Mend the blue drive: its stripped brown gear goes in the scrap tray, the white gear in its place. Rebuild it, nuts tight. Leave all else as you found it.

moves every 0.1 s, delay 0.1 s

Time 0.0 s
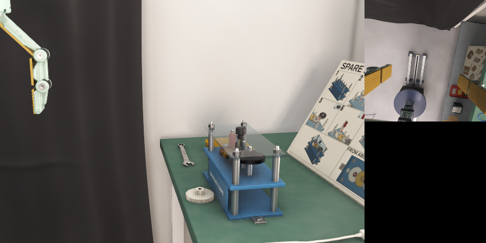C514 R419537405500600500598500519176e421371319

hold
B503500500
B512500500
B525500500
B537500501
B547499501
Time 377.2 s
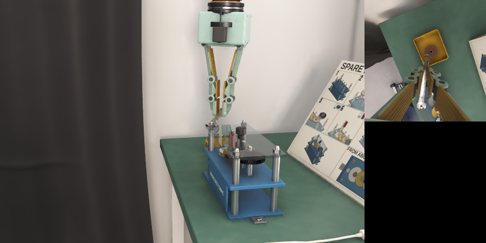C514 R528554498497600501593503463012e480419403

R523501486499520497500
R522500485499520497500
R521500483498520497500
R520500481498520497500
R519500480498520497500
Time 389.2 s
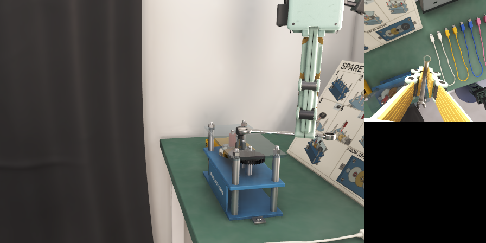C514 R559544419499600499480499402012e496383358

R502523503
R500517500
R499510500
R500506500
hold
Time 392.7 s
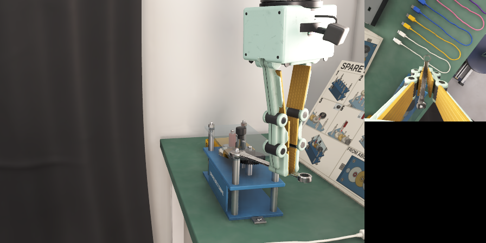C514 R543554400503600501415503447012e489374351

R479500491499519504500
R478500492499519504500
R478499494499519504500
R477499495499520504500
R477500497500519504500
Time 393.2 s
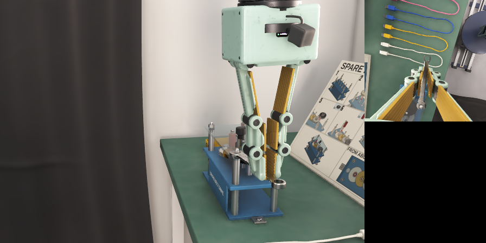C514 R534554396503600500402503479012e485371350

R476500498500519504500
R476500500500519503500
R477500501500518503500
R483500502500512504500
hold
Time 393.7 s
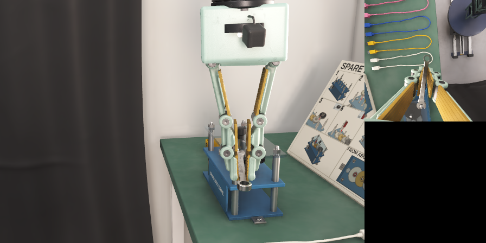C514 R525554395503600500401503513012e480369351

hold
hold
R500500500500497501500
R505500499500494501500
R506500497500494501500
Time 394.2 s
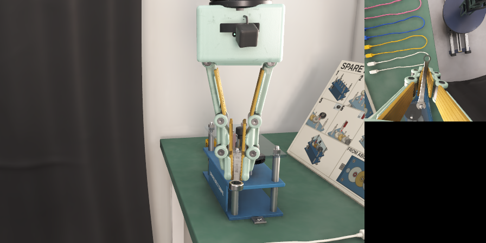C514 R525554395501600500401501513012e482369350

R504500495
R501499491
R501497488
R502490492
R502483497499498501500
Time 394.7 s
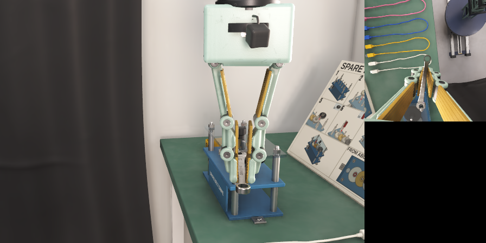C514 R527553391501600501400501509012e482367347

R504477502499492500500
R509476505499485500500
R518483510500477500500
R527494514500472501500
R536501519500469501500
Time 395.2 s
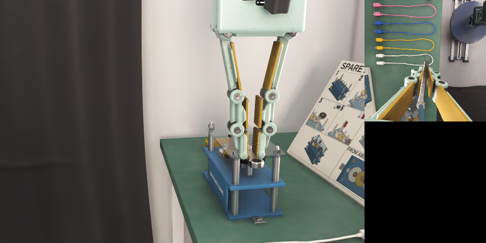C514 R532543394500600500401500483012e481366344

R540501521500469500500
R540500521501469499500
R538501520502469498500
R530502516502470498500
R521504511502472498500
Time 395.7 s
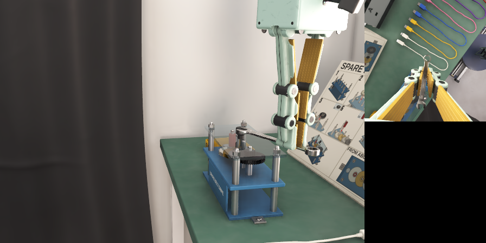C514 R551544404498600499426498433012e492375350

R511512506501481498500
R504521502501490498500
R501523501
R500517500
R499509500
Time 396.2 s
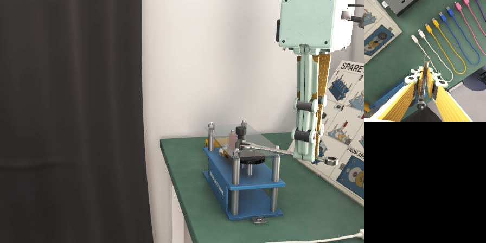C514 R556552406500600500444500417012e496380354

R499506500
R500503500
hold
hold
hold
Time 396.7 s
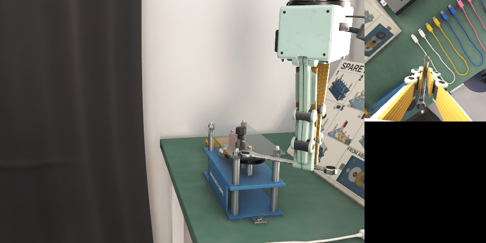C514 R556554406500600500444500417012e497381354

R499500500
R497500501
R495500502
R494499502
R494499502
R495500502
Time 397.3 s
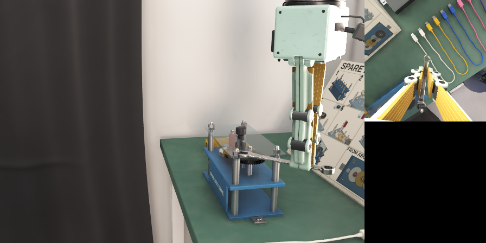C514 R553554407500600500444500417012e495380355

R495500502
R495500501
R496499501
hold
R499500500
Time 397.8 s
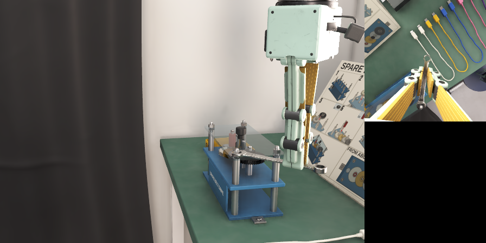C514 R551554408500600500444500417012e494380355

hold
hold
R493500492500508500500
R487500485500515500500
R484499482500518500500
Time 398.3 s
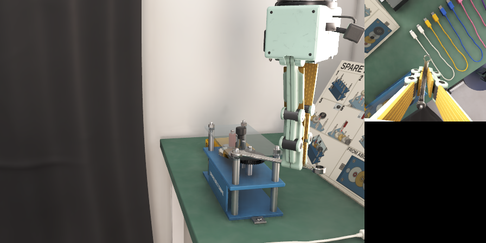C514 R550554406501600501438501422012e493378353

R481499482498520503500
R480499484498520505500
R479499485498520505500
R478499486498520504500
R477499487498520504500
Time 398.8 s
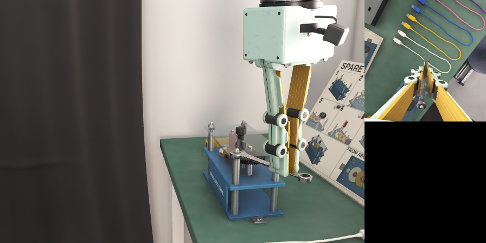C514 R543554400503600502415503447012e489374350

R476499489499520504500
R475499490499520504500
R474499492499520504500
R473499494499520505500
R473499496500520505500
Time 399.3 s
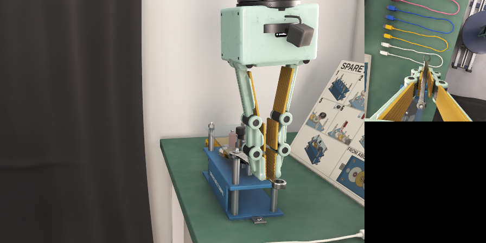C514 R534554396504600501402504479012e484370350

R473499498500520505500
R473499500500519504500
R474499501500518504500
R480499501500512504500
R487499501
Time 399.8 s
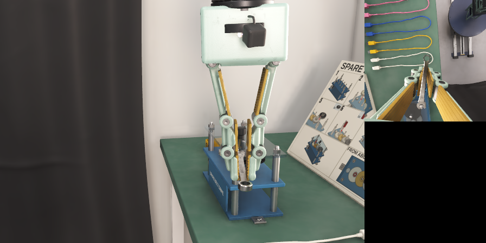C514 R525554395504600500401504512012e480369351

hold
hold
R498500500501497503500
R504500499501494503500
R506500497500494502500
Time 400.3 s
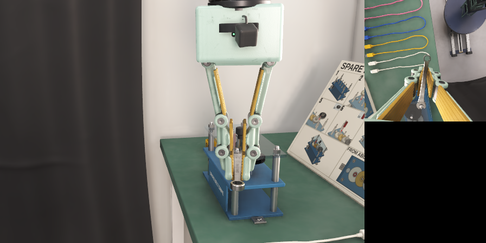C514 R525554395501600500401501512012e482369350

R504499495
R502499491
R501497488
R501491491
R501482498500498501500
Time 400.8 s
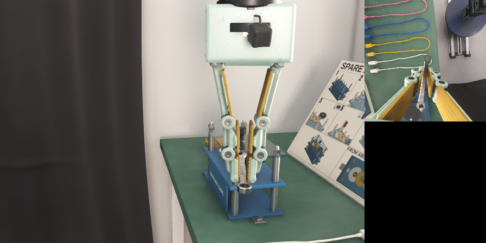C514 R527553391500600500400500508012e482368347

R502472507500489501500
R503467516499479500500
R504474530499469500500
R506487544500464500500
R509497555500462500500
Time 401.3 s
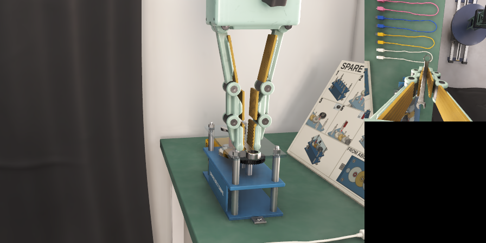C514 R528540399500600500403500474012e477365347

R509500559501462500500
R509500561502461500500
R509501561502461500500
R509501561503462500500
R509501561503462499500
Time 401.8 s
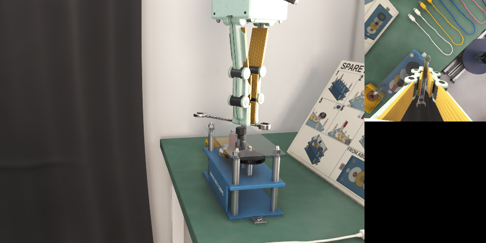C514 R532539430499600498442497418012e479377365

R509501561503461499500
R509501561503461499500
R510502561503461500500
R510501560503462500500
R509501560503462500500
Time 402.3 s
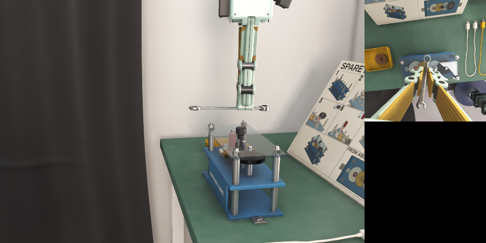C514 R537539461499600498509498400012e482393382

R509501561503461499500
R509502562503461499500
R509502561503462499500
R509502558503462499500
R509503553503462499500
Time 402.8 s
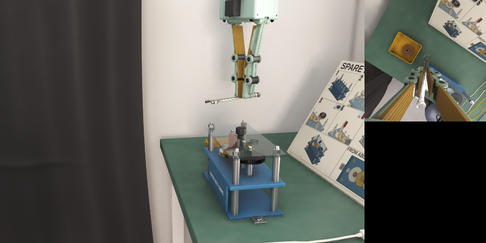C514 R541539491499600498570499429012e485417400

R507507541503462500500
R504513528502464500500
R502523514502475499500
R501531505502487499500
R501529500
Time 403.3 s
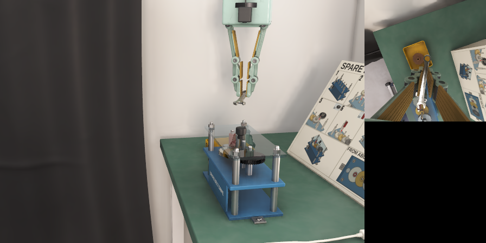C514 R543546507500600499598500478012e486434408

R501520500
R500510500501500500500
R500507500
hold
hold
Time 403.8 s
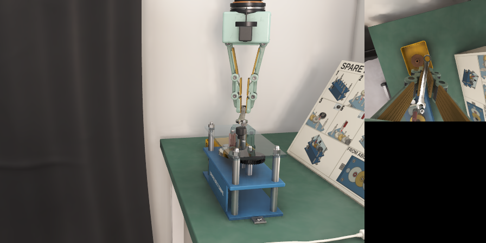C514 R543554507500600500598500481012e487436409

hold
R500500499
R500500496
R500500495
R501500494
R501500494
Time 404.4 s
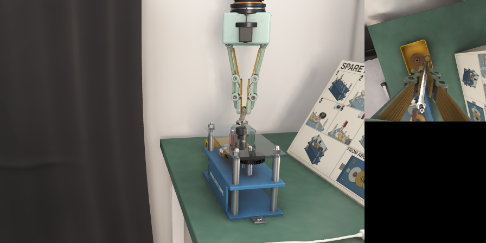C514 R543554506500600501598500480012e487433408

R501500492
R500500490
R501500489
R500500492
R500500498
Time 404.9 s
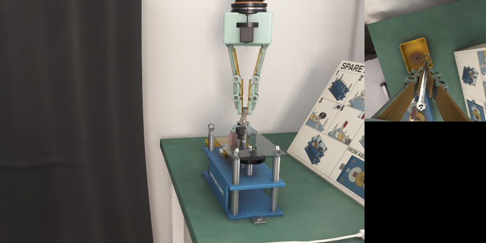C514 R544554503500600501598500480012e487430406

R500500500
hold
hold
R508500498500507500500
R515500496500515500500
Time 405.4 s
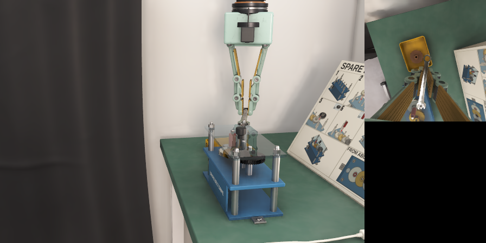C514 R544554502500600500598500480012e488431406

R519500494500519500500
R519500492500519499500
R518500491500519498500
R518500490500519498500
R517500489499518498500
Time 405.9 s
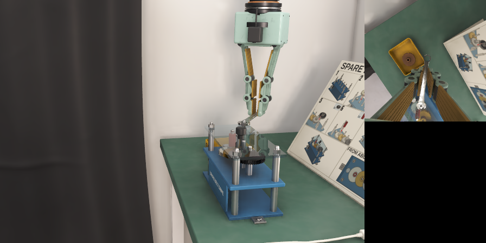C514 R552554499499600501586502449012e493434404

R517500487499519498500
R516500486499519499500
R515500484499519499500
R514500483499519499500
R513500482498519499500
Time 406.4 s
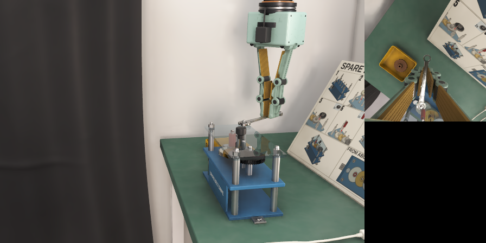C514 R560554493499600502564502423012e497431399

R512500481498519499500
R510500481497519499500
R509500480497519499500
R508500479497519500500
R507500477497519500500
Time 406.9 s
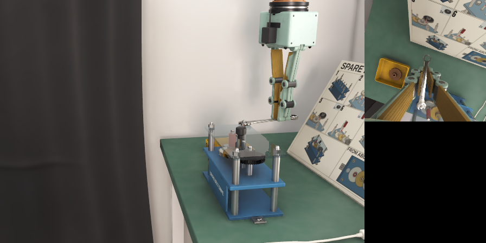C514 R564554485500600502535502406012e499425395

R505500477497519500500
R503500476497519500500
R502500476497519501500
R500500476497519501500
R499500476496519502500
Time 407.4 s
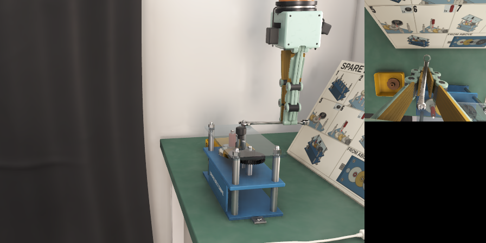C514 R566554476501600503501503400012e500417389

R497500476496519502500
R496500476496519502500
R493500475497520502500
R492500476497519502500
R490500476497519503500
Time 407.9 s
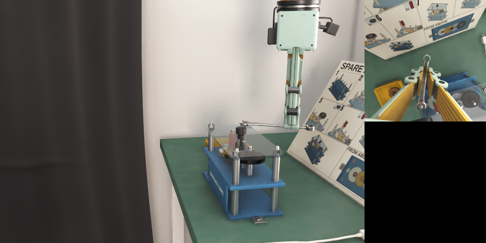C514 R565554467502600503468504405012e498409384

R489500477496519503500
R487500478496519503500
R485500479497519503500
R484500479497520504500
R482500480497520504500
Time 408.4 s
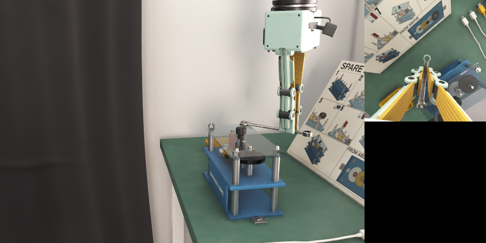C514 R561554459503600503438505422012e496402380

R481500481497519504500
R480500482497519504500
R478500484497519504500
R477500485498520505500
R476500486498520505500
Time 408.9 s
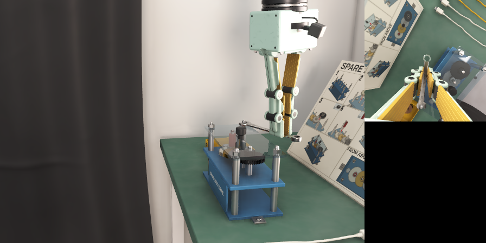C514 R554554453504600502416504446012e492396378

R476500488498518505500
R481500491498512504500
hold
hold
hold
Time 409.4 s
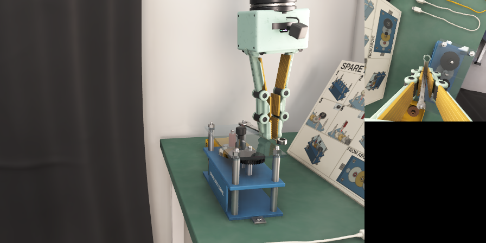C514 R549554450503600501407504465012e490394377

R498500499498497503500
R504500501498494503500
R507500500499494503500
R506501497
R506500493
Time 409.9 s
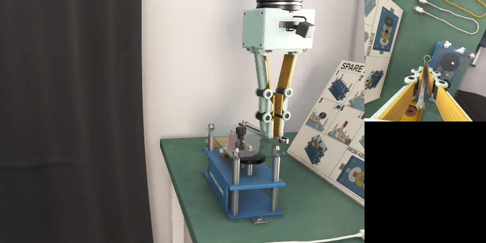C514 R551554450499600499409499459012e493398378

R506496491
R505490493
R502482497499498500500
R499469502499493500500
R497460506500486500500
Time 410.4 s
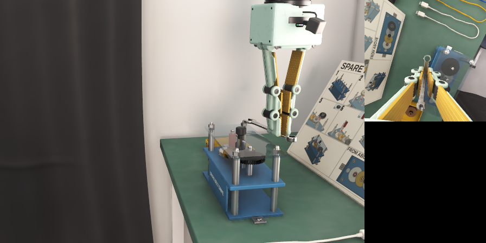C514 R553549447500600500410500457012e492393374

R493462510500478500500
R489473515500473500500
R485487521499471500500
R482496525499471500500
R480501529500471500500
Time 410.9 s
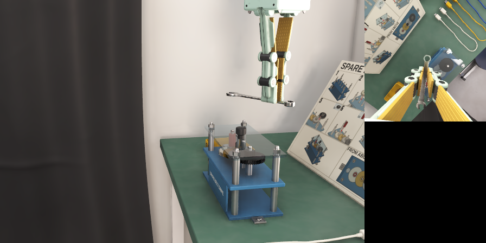C514 R548534454500600500436500423012e486390375

R479501531500470501500
R479500531501470501500
R479501531501471500500
R478501530501471500500
R478499530501471500500
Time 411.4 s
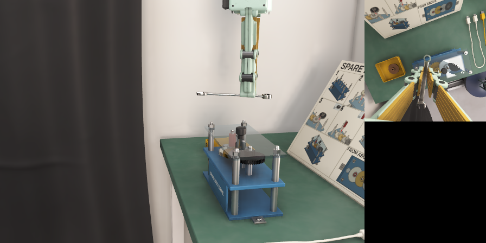C514 R537535470500600499484499401012e480395385

R479499530501471501500
R479500530501471501500
R478501531501471501500
R478500531501471500500
R478500530501471500500
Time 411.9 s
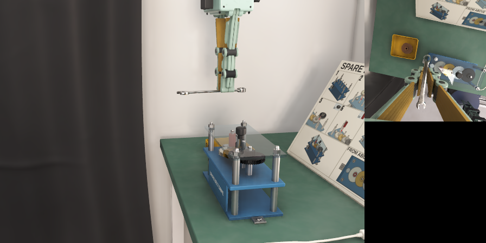C514 R526535485500600499537499407012e474401393

R478500531501471500500
R479501531501471501500
R479500531501471501500
R479501530501471501500
R478500530501471500500
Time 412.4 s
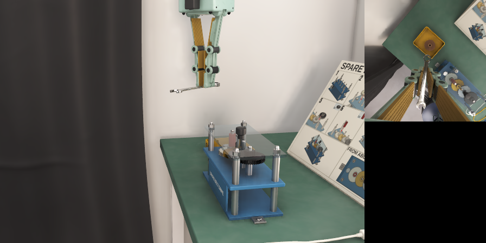C514 R514535501500600499579499438012e468409403

R479500529501471500500
R480501529501471500500
R483500524501470501500
R486500520501471501500
R490500514501474501500
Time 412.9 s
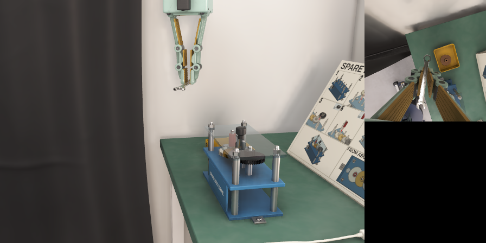C514 R504535515500600499599500488012e463418411

R493501510501479500500
R497500505501487500500
hold
hold
hold
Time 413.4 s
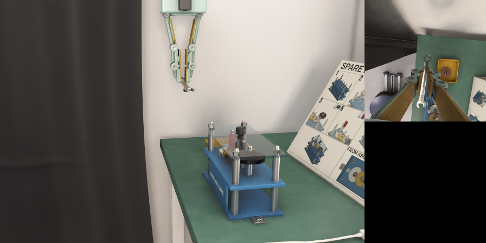C514 R502535518500600500599500514012e462419412

R500502500
R500505500
R500517500
R500530500
R500542500
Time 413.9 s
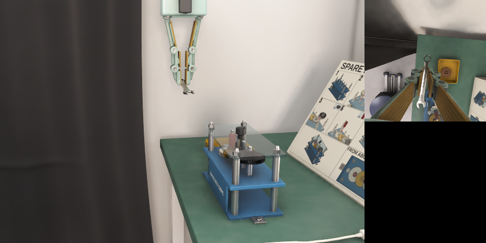C514 R502539518500600500599500513012e462422413

R500547500
R500548500
R500547500
R500548500
R500547499
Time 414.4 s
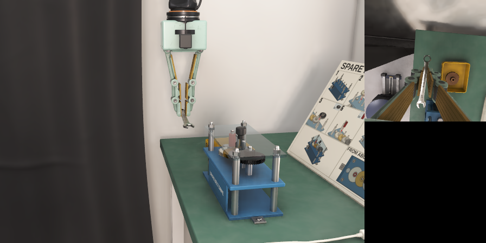C514 R502563519500600499599500513012e464433418

R500546500
R500541500
R500531500
R500521500
R500510500
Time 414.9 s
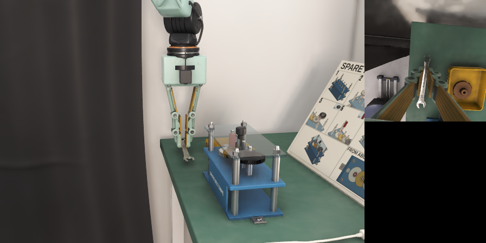C514 R502584518500600499599500513012e466443422

R500505500501500500518
R500504500
hold
hold
R500500500500500500500
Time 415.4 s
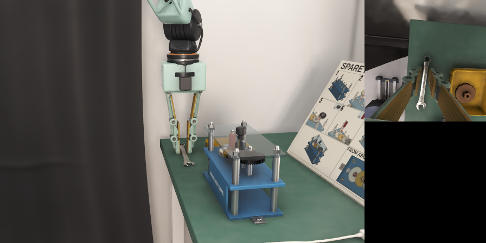C514 R502586518500600500599500513030e466444422

R500501500
hold
hold
R500492500
R500482500500500500540
R500467500
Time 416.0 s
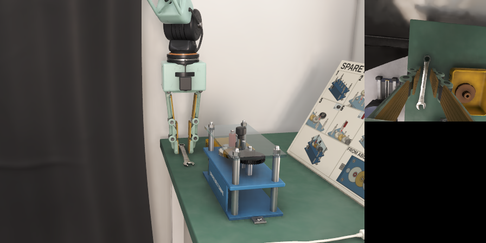C514 R502585519500600500599500513030e465442421

R500459500
R500453500
R500450500
R500449500
R500450500
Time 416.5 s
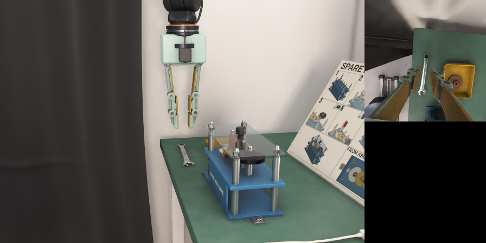C514 R502562518500600501599500513031e463428416

R500453500
R500457500
R500467501
R500478500
R500491500
